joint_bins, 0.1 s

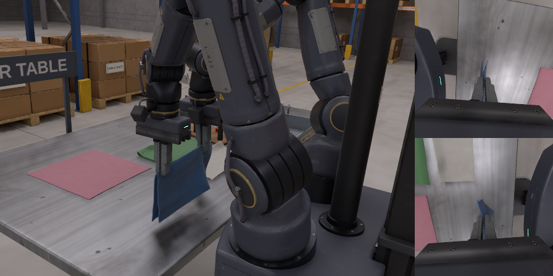R joints -29 28 11 114 -30 60 -33, 340 -41 145, 0 -11 -99, -100 -4 0, 5. L joints -20 14 2 124 -24 53 -48, 332 132 144, -1 0 -100, 100 5 -1, 4. Torso joints 540. Base. Camera -159 743 491, 50 -80 -33, -84 -54 5

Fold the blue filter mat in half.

125 130 127 126 126 132 131 5 128 128 128 128 128 128 128 0 128 128 128 128
